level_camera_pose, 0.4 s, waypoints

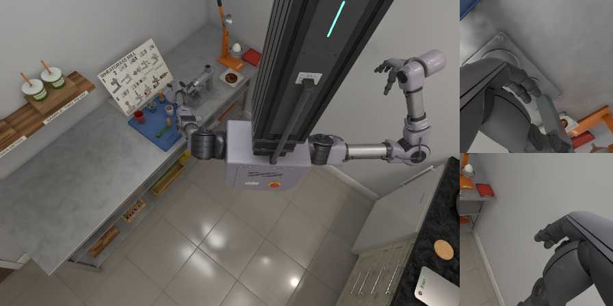R 678 798 772, 0 100 0, 2 0 100, 96, tips 15 -12 123, 26 105 124, 5 106 125, -16 106 122, -40 102 103. L -132 1360 1183, 61 0 79, -3 -100 2, 60, tips 21 -14 125, 24 -90 125, 5 -90 125, -15 -89 122, -37 -89 109. Base. Camera 1475, 6 88 46, 100 -7 0
R669700443500600500502500600096t500500500i500500500m500500500r500500500l500500500 L467840546561500579497400502060t500500500i500500500m500500500r500500500l500500500 B500500500

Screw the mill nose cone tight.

R670700443 L471831543561500579488401509079t492519498l500499500
